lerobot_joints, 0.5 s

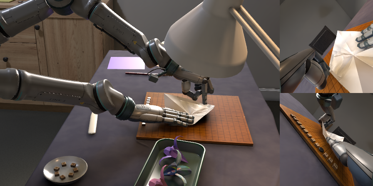R joints 101 -11 56 55 -106 -27 70, 670 225 711, 29 16 -94, 76 55 33, 27, tips 56 104 75, 27 140 92, 4 151 96, -18 142 92, -40 120 81. L joints 126 34 13 70 -113 -9 77, 752 400 760, 35 15 -93, -94 -2 -35, 0, tips 21 -45 80, 18 -50 119, 6 -36 87, -8 -31 78, -19 -32 71. Torso joints 582. Camera 964 -618 1255, -35 84 -42, 92 39 0
{"right_j1.pos": 100.5, "right_j2.pos": -11.4, "right_j3.pos": 55.6, "right_j4.pos": 54.6, "right_j5.pos": -106.3, "right_j6.pos": -26.8, "right_j7.pos": 69.5, "right_grip.pos": 29, "right_thumb_x.pos": 55.9, "right_thumb_y.pos": 103.7, "right_thumb_z.pos": 74.5, "right_index_x.pos": 27.0, "right_index_y.pos": 140.4, "right_index_z.pos": 92.2, "right_middle_x.pos": 4.3, "right_middle_y.pos": 150.5, "right_middle_z.pos": 96.2, "right_ring_x.pos": -17.8, "right_ring_y.pos": 142.4, "right_ring_z.pos": 91.8, "right_little_x.pos": -39.7, "right_little_y.pos": 119.8, "right_little_z.pos": 81.2, "left_j1.pos": 125.7, "left_j2.pos": 33.6, "left_j3.pos": 13.1, "left_j4.pos": 70.3, "left_j5.pos": -113.0, "left_j6.pos": -8.7, "left_j7.pos": 77.2, "left_grip.pos": 0, "left_thumb_x.pos": 21.4, "left_thumb_y.pos": -44.6, "left_thumb_z.pos": 80.0, "left_index_x.pos": 17.7, "left_index_y.pos": -49.9, "left_index_z.pos": 119.3, "left_middle_x.pos": 6.0, "left_middle_y.pos": -36.3, "left_middle_z.pos": 87.0, "left_ring_x.pos": -8.4, "left_ring_y.pos": -31.5, "left_ring_z.pos": 77.7, "left_little_x.pos": -19.2, "left_little_y.pos": -31.8, "left_little_z.pos": 70.8, "t1.pos": 581.5}

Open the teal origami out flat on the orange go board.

{"right_j1.pos": 100.1, "right_j2.pos": -11.7, "right_j3.pos": 54.9, "right_j4.pos": 54.8, "right_j5.pos": -109.9, "right_j6.pos": -27.1, "right_j7.pos": 73.4, "right_grip.pos": 28, "right_thumb_x.pos": 55.9, "right_thumb_y.pos": 103.8, "right_thumb_z.pos": 74.5, "right_index_x.pos": 26.9, "right_index_y.pos": 140.5, "right_index_z.pos": 92.4, "right_middle_x.pos": 4.3, "right_middle_y.pos": 150.3, "right_middle_z.pos": 96.7, "right_ring_x.pos": -17.8, "right_ring_y.pos": 142.0, "right_ring_z.pos": 91.3, "right_little_x.pos": -39.6, "right_little_y.pos": 119.8, "right_little_z.pos": 81.2, "left_j1.pos": 125.6, "left_j2.pos": 33.5, "left_j3.pos": 13.1, "left_j4.pos": 70.2, "left_j5.pos": -112.9, "left_j6.pos": -8.6, "left_j7.pos": 77.2, "left_grip.pos": 0, "left_thumb_x.pos": 20.9, "left_thumb_y.pos": -45.0, "left_thumb_z.pos": 79.4, "left_index_x.pos": 17.7, "left_index_y.pos": -49.2, "left_index_z.pos": 119.4, "left_middle_x.pos": 6.3, "left_middle_y.pos": -36.7, "left_middle_z.pos": 87.5, "left_ring_x.pos": -8.4, "left_ring_y.pos": -31.5, "left_ring_z.pos": 77.6, "left_little_x.pos": -19.0, "left_little_y.pos": -31.8, "left_little_z.pos": 70.7, "t1.pos": 581.5}
